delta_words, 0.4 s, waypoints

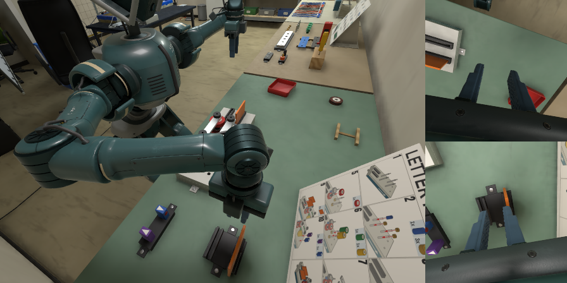R 36 416 191, -1 100 -1, 90 0 -44, 22. L 76 299 839, 1 100 0, 36 0 93, 37. Base. Camera 542, -3 70 71, 100 5 0

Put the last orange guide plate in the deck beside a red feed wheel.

R left 6 down 5 near 49 tipaway 0 L right 0 B500500500
